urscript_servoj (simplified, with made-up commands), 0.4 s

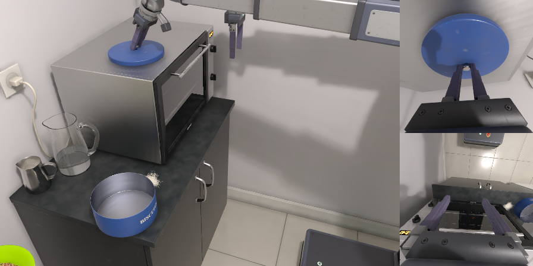R joints 0 93 119 0 -90 0, 663 -171 1164, 0 0 -100, 0 100 0, 80. L joints -12 222 212 0 -59 0, 988 -30 1198, 50 -11 -86, 20 98 0, 20. Torso joints 914. Camera 358 981 1651, 30 -76 -58, -94 -35 -2
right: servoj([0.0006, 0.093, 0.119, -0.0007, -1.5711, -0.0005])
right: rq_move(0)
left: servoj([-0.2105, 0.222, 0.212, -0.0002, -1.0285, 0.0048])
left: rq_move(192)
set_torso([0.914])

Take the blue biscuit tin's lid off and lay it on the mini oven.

right: servoj([0.0016, 0.093, 0.119, -0.0006, -1.5717, -0.0015])
left: servoj([-0.2107, 0.223, 0.213, -0.0002, -1.0306, 0.0051])
left: rq_move(251)
set_torso([0.911])
